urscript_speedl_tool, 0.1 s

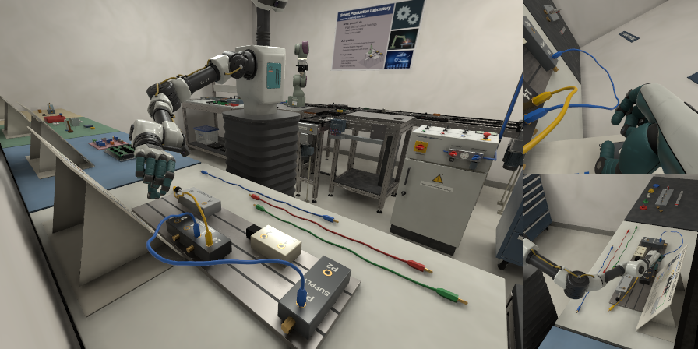R -215 240 448, 5 74 -68, 65 -54 -54, 12, tips 17 27 106, 17 66 108, 6 43 74, -10 41 66, -22 40 59. Base. Camera 385, 0 38 92, 100 0 0

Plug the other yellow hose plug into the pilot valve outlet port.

speedl(in_tool([0.025, -0.024, 0.011, 0.54, -0.06, -0.41]), a=5)
rq_move(222)
set_thumb([0.000, 0.000, 0.000])
set_index([0.000, 0.000, 0.000])
set_middle([0.000, 0.000, 0.000])
set_ring([0.000, 0.000, 0.000])
set_little([0.000, 0.000, 0.000])
set_base([0.000, 0.000, 0.00])
